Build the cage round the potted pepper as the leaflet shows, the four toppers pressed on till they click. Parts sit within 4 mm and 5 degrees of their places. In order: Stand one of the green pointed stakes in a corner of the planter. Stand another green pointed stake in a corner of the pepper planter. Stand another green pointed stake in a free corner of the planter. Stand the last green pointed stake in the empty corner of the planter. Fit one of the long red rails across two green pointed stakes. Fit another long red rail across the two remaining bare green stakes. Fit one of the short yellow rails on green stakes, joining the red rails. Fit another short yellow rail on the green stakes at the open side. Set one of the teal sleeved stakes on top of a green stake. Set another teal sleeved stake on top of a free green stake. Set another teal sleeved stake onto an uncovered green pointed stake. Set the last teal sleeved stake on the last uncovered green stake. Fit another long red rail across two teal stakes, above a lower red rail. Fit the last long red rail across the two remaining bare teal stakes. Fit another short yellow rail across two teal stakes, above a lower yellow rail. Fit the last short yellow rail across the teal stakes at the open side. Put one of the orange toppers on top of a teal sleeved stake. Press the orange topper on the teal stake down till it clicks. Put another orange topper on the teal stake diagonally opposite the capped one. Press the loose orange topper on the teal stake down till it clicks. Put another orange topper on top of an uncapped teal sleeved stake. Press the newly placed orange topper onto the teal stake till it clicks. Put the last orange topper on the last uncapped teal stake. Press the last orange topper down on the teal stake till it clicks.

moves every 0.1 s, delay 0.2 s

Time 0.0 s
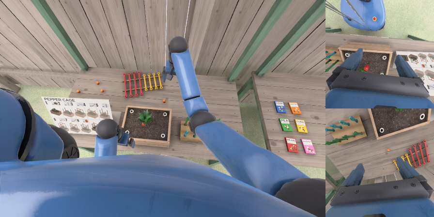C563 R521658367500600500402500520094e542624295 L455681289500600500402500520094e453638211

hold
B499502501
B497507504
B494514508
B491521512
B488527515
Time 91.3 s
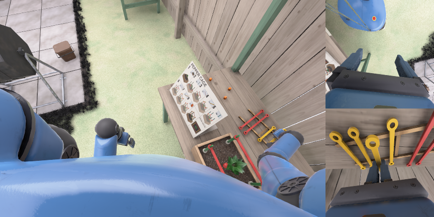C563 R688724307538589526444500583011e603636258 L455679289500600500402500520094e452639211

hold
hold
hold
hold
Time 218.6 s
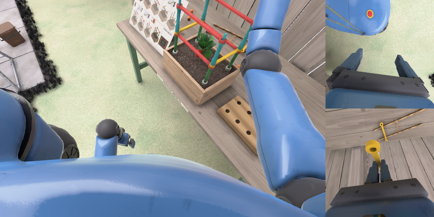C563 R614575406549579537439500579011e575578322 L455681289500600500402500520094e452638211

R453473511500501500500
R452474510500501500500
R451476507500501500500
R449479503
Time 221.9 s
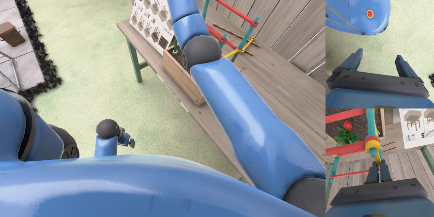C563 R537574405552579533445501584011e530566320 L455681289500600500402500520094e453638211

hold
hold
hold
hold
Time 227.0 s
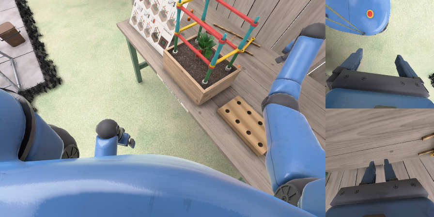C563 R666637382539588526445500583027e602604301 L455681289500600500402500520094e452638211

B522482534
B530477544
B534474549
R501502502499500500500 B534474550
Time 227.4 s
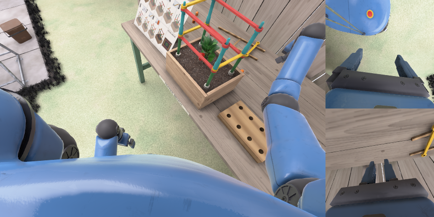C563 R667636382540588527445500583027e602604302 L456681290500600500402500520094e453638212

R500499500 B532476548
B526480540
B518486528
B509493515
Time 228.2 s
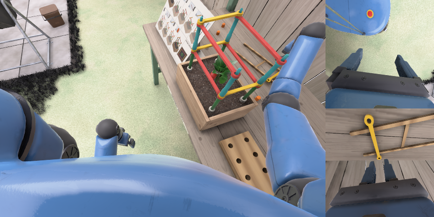C563 R666638381539588525445501583027e601604300 L455681289500600500402500520094e452638210

hold
hold
hold
hold
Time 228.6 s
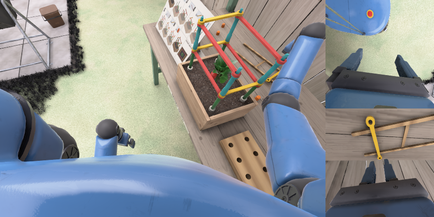C563 R666637382539588526445500583027e602604301 L455681289500600500402500520094e452638211

hold
R500501500
R501509499
R501518498
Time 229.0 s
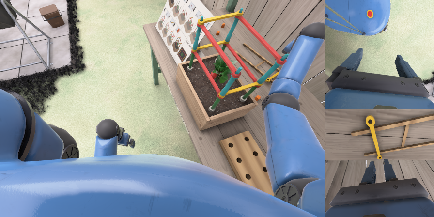C563 R666637382539588526445500583027e602604301 L455681289500600500402500520094e453638211

R501526497500500501500
R501528498
R501523499499500501500
R500516499
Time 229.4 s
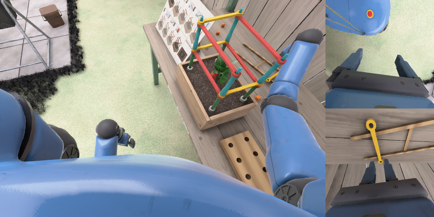C563 R667645381539589526445500583027e602606300 L455681289500600500402500520094e453638211

R500507499
R500502500
hold
hold
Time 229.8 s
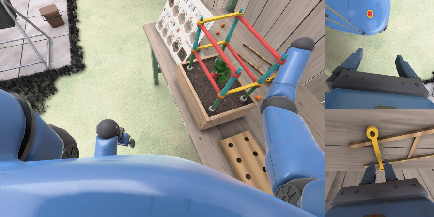C563 R667652381538589525445500583027e602607299 L455681289500600500402500520094e452638211

R500508500
R500516499501500500473
R500518499
R500514500
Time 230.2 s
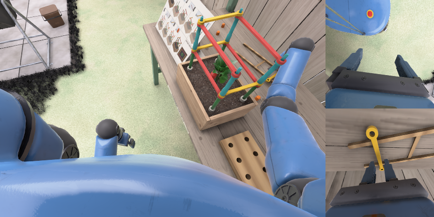C563 R667654381538589525445500583027e602606299 L455681289500600500402500520094e453638211

R500507500
hold
hold
hold
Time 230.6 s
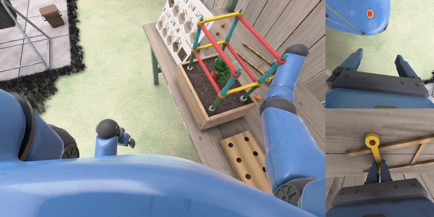C563 R667659381538589526445500583011e601607299 L455681289500600500402500520094e453638211

hold
R499501500 L500499500
R499499500 L500497500
R500495500e500493500 L500493500e500493500
R500490500e500487501 L500490500e500488500
R500486500e500485501 L500488500e500485500
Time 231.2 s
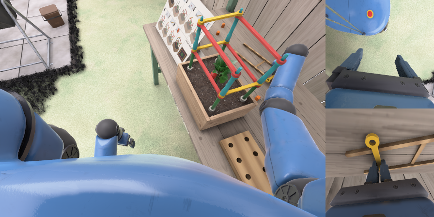C563 R667659380538589525445500583011e601608298 L455680289500600500402500520094e452638211

R500484500e500484500 L500485500e500484500
R500481500e500481500 L500481500e500481500
R500478500e500479500 L500479500e500480500
R500475499e500479500 L500476500e500480500
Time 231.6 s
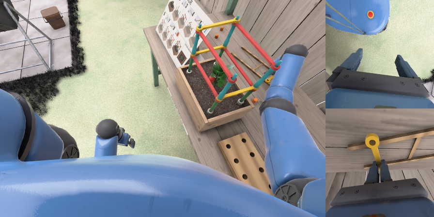C563 R667660381538589526445500583011e601609299 L455681289500600500402500520094e453639211

R500473500e500479500 L500473500e500480501
R500476500e500479501 L500475500e500480501
R500479500e500479500 L500480500e500480500
R500481500e500480500 L500481500e500479499
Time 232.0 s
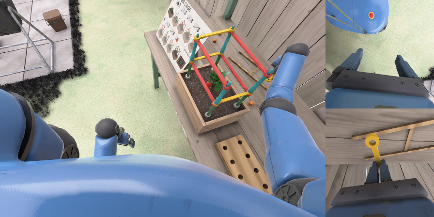C563 R667658381538589526445500583011e601609299 L455679289500600500402500520094e453639211

R500479500e500480500 L500479499e500480500
R499480499e500481500 L500480500e500481500
R499480499e500480500 L500480500e500480500
R500479500e500479500 L500479500e500479500
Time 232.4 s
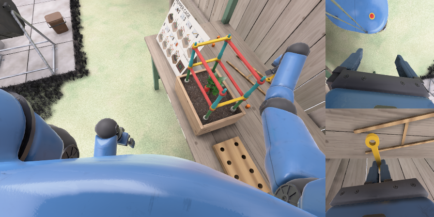C563 R667658381538589526445500583011e601609299 L455679289500600500402500520094e452639211

R500479500e500478501 L500480500e500479500
R500479500e500479500 L500480500e500479500
R500480500e500479500 L500480500e500479500
R500479500e500479500 L500479500e500479500
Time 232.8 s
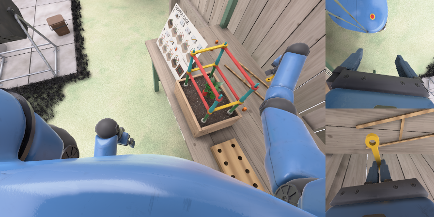C563 R667658381538589525445500583011e601609299 L455679289500600500402500520094e452639211

R500479500e500479500 L500479499e500479500
R500478500e500479500 L500478499e500480500
R500479499e500480500 L500479500e500480500
R500480499e500479500 L499480500e501480500
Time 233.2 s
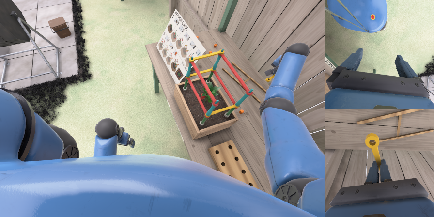C563 R667658381538589525445500583011e601609299 L455679289500600500402500520094e452639211

R500480500e500479500 L499481500e501479500
R500478500e500479501 L500479500e500480500
R500479500e500479500 L500479500e499480500
R500479500e500479500 L500479500e500480500
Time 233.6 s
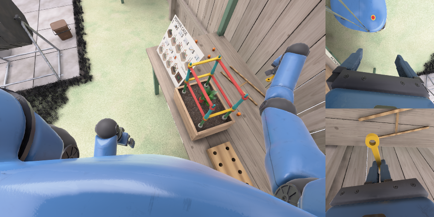C563 R667658381538589525445500583011e601609298 L455680289500600500402500520094e453639211

R500479500e500480500 L500480500e500480500
R499480500e500480500 L500480500e500480500
R499480500e500480500 L500480500e500480500
R500479500e500480500 L500479500e500480500
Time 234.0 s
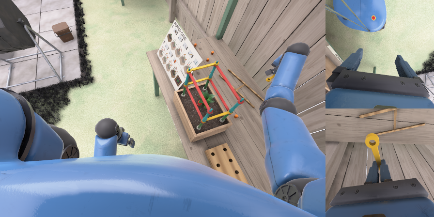C563 R667658381538589526445500583011e601609299 L455679289500600500402500520094e453639211

R500480499e500480500 L500480500e500480500
R500480499e500479500 L500480500e500479500
R500479500e500478500 L500479499e500479500
R500479500e500479501 L500479499e500479500
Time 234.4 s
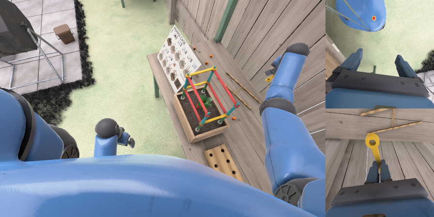C563 R667658380538589525445500583011e601609298 L455679289500600500402500520094e453639211

R500479500e500479500 L500479500e500480500
R500479500e500479500 L500479500e500480500
R500479500e500480500 L500480500e500480500
R500479499e500480500 L500480500e500480500
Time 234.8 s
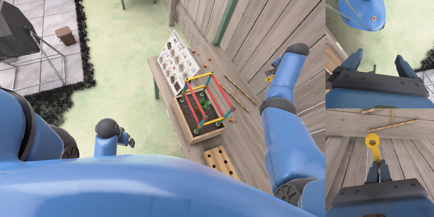C563 R667658381538589526445500583011e601609299 L455679289500600500402500520094e452639211

R500479499e500480500 L500479500e500480500
R500480500e500479500 L500480500e500480500
R500481500e500479501 L500481500e500479499
R499482500e500479500 L500483500e500479499
